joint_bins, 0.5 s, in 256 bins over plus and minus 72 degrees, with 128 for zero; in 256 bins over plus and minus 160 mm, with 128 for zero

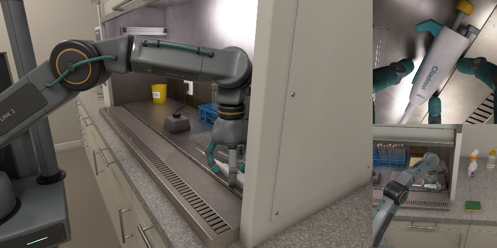R joints -60 51 49 -27 93 126, 384 567 18, 0 4 -100, -8 -100 -4, 60, tips 0 -37 147, 34 19 147, -33 19 147. Torso joints 419. Camera 777 222 323, -82 47 -32, 50 87 -1

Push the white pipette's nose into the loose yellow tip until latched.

128 121 129 125 135 125 124 128 123 128 131 130 128 124 130 128 128
